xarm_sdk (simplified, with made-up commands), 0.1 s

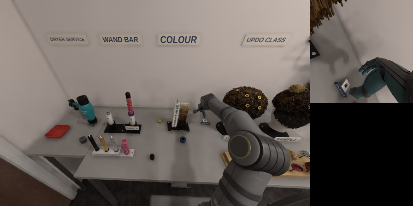R 591 -158 97, 0 -36 -93, 100 1 0, 47, tips 13 10 105, 18 69 106, 4 69 105. Base. Camera 28 161 577, 82 3 -58, 3 -100 0
arm.set_servo_cartesian([590.8, -157.6, 97.4, 180.0, 21.1, 90.3])
arm.set_gripper_position(496)
arm.move_thumb(12.6, 9.5, 104.7)
arm.move_index(18.2, 69.1, 105.7)
arm.move_middle(3.5, 69.2, 105.2)
base.move(0.0, 0.0, 0.0)

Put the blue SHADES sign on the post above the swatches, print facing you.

arm.set_servo_cartesian([596.2, -178.1, 50.0, 179.8, 24.1, 89.2])
arm.set_gripper_position(497)
arm.move_thumb(13.0, 10.2, 104.7)
arm.move_index(18.2, 68.7, 105.8)
arm.move_middle(3.6, 68.7, 105.2)
base.move(0.0, 0.1, 0.0)
